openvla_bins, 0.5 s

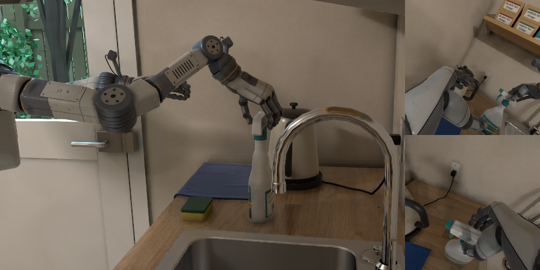R 144 -38 1270, 16 83 54, 95 3 -32, 38, tips 15 20 124, 21 73 125, 4 73 125, -12 74 122, -28 76 109. L -83 -118 1459, 63 44 -64, -77 40 -49, 80, tips 15 1 124, 21 -94 126, 4 -94 125, -12 -95 122, -28 -95 107. Camera 1443, -5 -97 -24

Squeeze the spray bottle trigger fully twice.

128 128 128 128 128 128 76 128 132 128 128 125 128 128 124 128 128 124 128 128 123 128 134 136 118 113 115 123 213 128 128 128 128 128 128 128 128 128 128 128 128 128 128 128
